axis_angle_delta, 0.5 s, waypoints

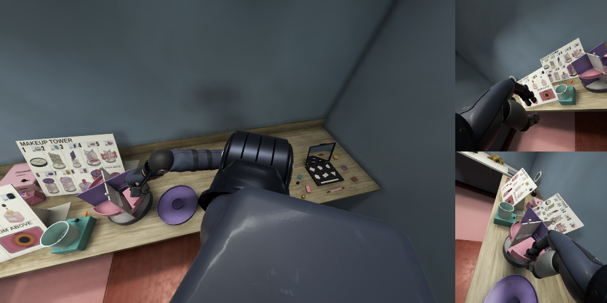R 458 -224 219, 10 18 -98, 99 4 11, 0, tips 15 38 124, 24 51 126, 7 53 125, -10 42 56, -22 42 51. L 510 200 361, 37 -21 -90, -78 46 -43, 22, tips 15 -29 124, 24 -65 125, 6 -65 125, -10 -41 66, -21 -39 60. Base. Head -73 50. Camera 72 -74 759, 18 -62 -76, -96 -29 0

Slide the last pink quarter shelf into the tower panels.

right position: 3.2 0.3 -3.5; rotation: -0.25 0.21 -0.95 1.3; thumb: 0.2 1.6 -0.6; index: -0.2 -0.8 -0.4; middle: -0.1 -0.7 -0.3; ring: 0.0 0.0 0.1; little: 0.0 0.0 0.0
left position: 0.0 0.0 0.0; thumb: 0.0 0.0 0.0; index: 0.0 0.0 0.0; middle: 0.0 0.0 0.0; ring: 0.0 0.0 0.0; little: 0.0 0.0 0.0
base: 0.0 0.0 0.0
